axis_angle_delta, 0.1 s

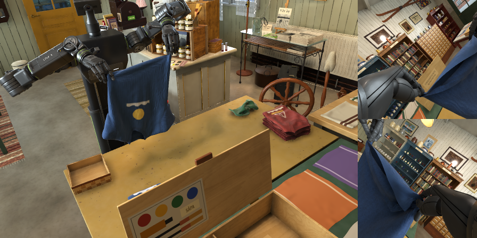R 548 -106 498, 42 19 -89, 87 20 46, 0, tips 18 60 93, 17 72 108, 5 28 99, -11 57 103, -23 58 91. L 574 160 554, 36 -14 -92, -85 35 -39, 0, tips 10 -40 103, 18 -38 104, 3 -43 106, -11 -38 102, -23 -40 92. Base. Camera 1544 -347 888, -75 41 -52, 51 85 -8

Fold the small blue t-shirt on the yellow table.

right position: 0.1 -0.1 1.0; rotation: -0.96 0.06 0.29 3.5; thumb: 0.0 1.0 -0.9; index: 0.0 -1.2 0.0; middle: 0.0 0.0 0.0; ring: 0.0 0.1 0.0; little: 0.0 0.0 0.0
left position: -0.3 0.1 -0.1; rotation: 0.00 0.02 -1.00 2.5; thumb: 0.9 -3.3 -2.5; index: -0.3 1.9 -1.2; middle: 0.1 1.4 -0.8; ring: 0.0 -0.1 0.0
base: 0.0 0.0 0.0
